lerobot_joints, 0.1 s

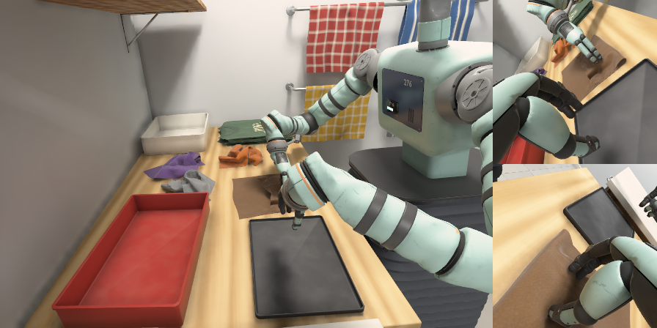R joints 41 33 -37 110 96 -93 -6, 404 -42 808, 0 0 -100, -5 100 0, 45, tips 12 11 104, 17 68 105, 3 68 105. L joints 29 55 -12 111 121 -89 -18, 439 209 885, 3 -17 -98, -16 97 -17, 35, tips 13 -16 105, 18 -63 105, 3 -63 105. Torso joints 209. Base. Camera 551 714 1258, -4 -90 -43, -100 7 -5
{"right_j1.pos": 41.0, "right_j2.pos": 32.5, "right_j3.pos": -37.3, "right_j4.pos": 109.9, "right_j5.pos": 96.2, "right_j6.pos": -93.5, "right_j7.pos": -6.4, "right_grip.pos": 55, "right_thumb_x.pos": 12.3, "right_thumb_y.pos": 10.7, "right_thumb_z.pos": 104.4, "right_index_x.pos": 17.4, "right_index_y.pos": 67.9, "right_index_z.pos": 105.2, "right_middle_x.pos": 3.3, "right_middle_y.pos": 67.8, "right_middle_z.pos": 105.2, "left_j1.pos": 29.1, "left_j2.pos": 55.0, "left_j3.pos": -12.4, "left_j4.pos": 111.4, "left_j5.pos": 120.8, "left_j6.pos": -89.2, "left_j7.pos": -18.5, "left_grip.pos": 44, "left_thumb_x.pos": 12.7, "left_thumb_y.pos": -15.5, "left_thumb_z.pos": 104.5, "left_index_x.pos": 17.6, "left_index_y.pos": -63.5, "left_index_z.pos": 105.0, "left_middle_x.pos": 3.2, "left_middle_y.pos": -63.3, "left_middle_z.pos": 105.2, "t1.pos": 208.9, "forward.pos": 0.0, "left.pos": 0.0, "turn_left.pos": 0.0}

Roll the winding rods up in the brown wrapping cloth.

{"right_j1.pos": 41.0, "right_j2.pos": 32.5, "right_j3.pos": -37.3, "right_j4.pos": 109.7, "right_j5.pos": 96.1, "right_j6.pos": -93.5, "right_j7.pos": -6.4, "right_grip.pos": 55, "right_thumb_x.pos": 12.4, "right_thumb_y.pos": 10.6, "right_thumb_z.pos": 104.5, "right_index_x.pos": 17.4, "right_index_y.pos": 66.9, "right_index_z.pos": 105.2, "right_middle_x.pos": 3.3, "right_middle_y.pos": 68.0, "right_middle_z.pos": 105.4, "left_j1.pos": 29.2, "left_j2.pos": 55.0, "left_j3.pos": -12.4, "left_j4.pos": 111.4, "left_j5.pos": 120.8, "left_j6.pos": -89.2, "left_j7.pos": -18.5, "left_grip.pos": 44, "left_thumb_x.pos": 12.3, "left_thumb_y.pos": -14.8, "left_thumb_z.pos": 104.8, "left_index_x.pos": 17.7, "left_index_y.pos": -63.5, "left_index_z.pos": 105.0, "left_middle_x.pos": 3.2, "left_middle_y.pos": -64.2, "left_middle_z.pos": 104.7, "t1.pos": 208.8, "forward.pos": -0.1, "left.pos": 0.1, "turn_left.pos": 0.0}
